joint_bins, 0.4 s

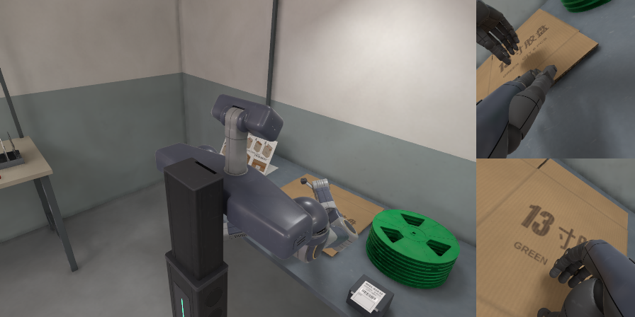R joints -5 62 -62 43 34 -61 51, 646 47 77, -12 13 -98, 99 -2 -12, 42, tips 15 18 124, 21 75 125, 4 76 125, -12 76 122, -28 78 110. L joints -19 -5 -22 108 -26 -67 36, 391 13 38, 10 -2 -99, -99 12 -10, 30, tips 56 -104 74, 27 -144 97, 4 -153 102, -18 -145 97, -40 -123 85. Torso joints 523. Base. Camera -466 -520 996, 62 63 -46, 72 -69 2

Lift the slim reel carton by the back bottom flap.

101 136 135 83 136 145 119 113 128 128 128 128 128 128 128 128 128 128 128 128 128 128 128 125 126 124 113 122 135 139 79 128 128 128 128 128 128 128 128 128 128 128 128 128 128 128 128 128 128 128
